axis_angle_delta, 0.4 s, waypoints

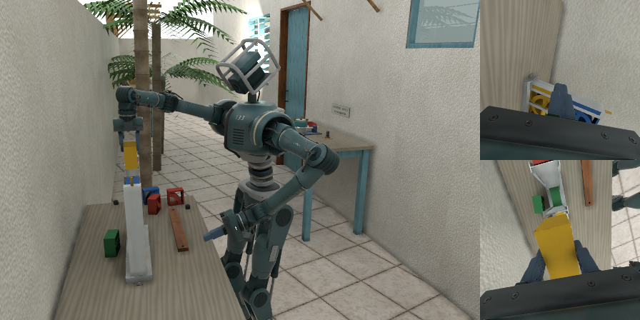R 567 -27 490, 0 -1 -100, -98 21 0, 48. L 402 345 231, 91 -24 -34, 33 -9 94, 0. Base. Camera 880 1500 865, -45 -85 -27, -88 47 0

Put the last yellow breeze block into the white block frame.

right position: -0.2 0.0 -6.0; rotation: 0.69 0.05 -0.72 0.7; gripper: 3.8
left position: 2.5 -13.9 3.1; rotation: -0.06 -0.66 0.74 1.2
base: 0.0 0.0 0.0
